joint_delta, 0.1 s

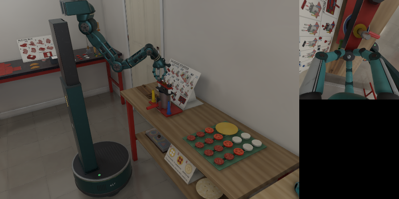R joints 40 28 96 20 -89 155, 477 -287 221, 1 0 -100, -99 16 0, 27, tips 0 -21 152, 18 10 152, -20 12 152. Torso joints 781. Base. Camera -345 -1714 906, 40 79 -46, 88 -48 -5

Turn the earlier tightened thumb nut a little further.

R479492517413522615485t500519490i477486485m526485484 B500500500
